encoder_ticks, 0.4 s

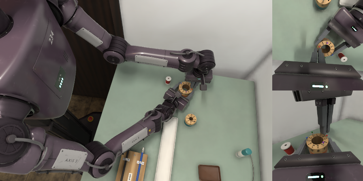R joints 28 3 -59 51 -3 9 -155, 584 148 33, 60 74 -30, 78 -63 0, 69. L joints 34 -5 -8 58 8 -92 85, 616 146 73, 0 0 -100, -99 12 0, 3. Torso joints 871. Base. Camera 380 -298 896, -5 45 -89, 100 2 -4
2367,2085,1371,2629,2009,2145,287,69,2439,1990,1953,2708,2142,996,3012,3,871,0,0,2048

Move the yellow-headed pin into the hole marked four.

2368,2084,1371,2627,2008,2143,286,60,2436,1989,1957,2687,2142,1020,3009,0,871,0,0,2048
